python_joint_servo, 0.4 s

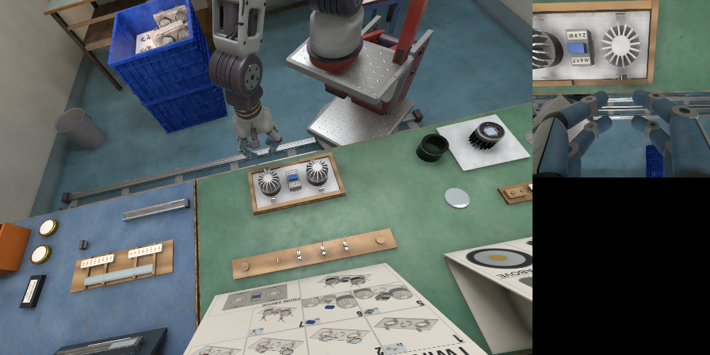R joints -8 24 126 0 29 46, 706 63 102, 0 0 -100, 78 -62 0, 29, tips 18 -23 146, 18 22 146, -18 21 146, -18 -21 147. Torso joints 412. Base. Camera 926 407 655, -25 -43 -87, -66 73 -17
arm.servo_j([-0.145, 0.424, 2.206, 0.006, 0.513, 0.811])
arm.gripper.move(0.029)
arm.move_thumb(0.018, -0.023, 0.146)
arm.move_index(0.018, 0.022, 0.146)
arm.move_middle(-0.018, 0.021, 0.146)
arm.move_ring(-0.018, -0.021, 0.147)
torso.move(0.412)
base.move(0.000, 0.000, 0.000)

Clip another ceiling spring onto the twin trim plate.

arm.servo_j([-0.284, 0.475, 2.082, -0.002, 0.590, 0.625])
arm.gripper.move(0.028)
arm.move_thumb(0.018, -0.022, 0.146)
arm.move_ring(-0.018, -0.022, 0.147)
